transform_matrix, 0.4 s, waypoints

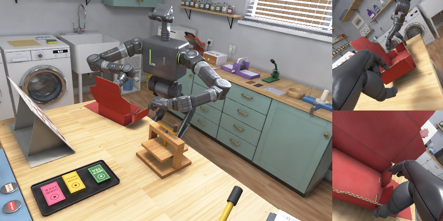R 442 -94 843, 24 -4 -97, 96 -15 24, 96, tips 15 -8 123, 21 106 124, 4 107 125, -12 107 122, -28 103 103. L 476 241 901, -1 -50 -87, 3 87 -50, 28, tips 15 -17 124, 15 -77 125, 6 -44 74, -10 -40 66, -21 -39 59. Base. Camera 1471 888 1522, -77 -44 -46, -53 84 10
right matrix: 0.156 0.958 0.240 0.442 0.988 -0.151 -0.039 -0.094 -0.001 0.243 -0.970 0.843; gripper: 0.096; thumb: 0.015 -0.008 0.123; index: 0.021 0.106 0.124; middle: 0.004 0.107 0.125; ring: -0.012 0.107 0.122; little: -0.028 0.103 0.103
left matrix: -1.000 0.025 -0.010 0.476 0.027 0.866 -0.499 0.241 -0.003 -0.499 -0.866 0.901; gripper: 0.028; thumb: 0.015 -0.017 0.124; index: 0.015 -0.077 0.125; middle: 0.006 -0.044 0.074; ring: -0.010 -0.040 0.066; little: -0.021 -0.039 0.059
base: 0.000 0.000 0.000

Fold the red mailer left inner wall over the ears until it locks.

right matrix: 0.152 0.967 0.203 0.443 0.988 -0.149 -0.033 -0.094 -0.002 0.206 -0.979 0.835; gripper: 0.081; thumb: 0.015 -0.005 0.124; index: 0.021 0.103 0.125; middle: 0.004 0.086 0.126; ring: -0.012 0.103 0.122; little: -0.028 0.102 0.104
left matrix: -1.000 0.027 -0.015 0.478 0.031 0.840 -0.542 0.237 -0.002 -0.542 -0.840 0.885; thumb: 0.015 -0.016 0.124; index: 0.015 -0.076 0.125; little: -0.021 -0.039 0.060
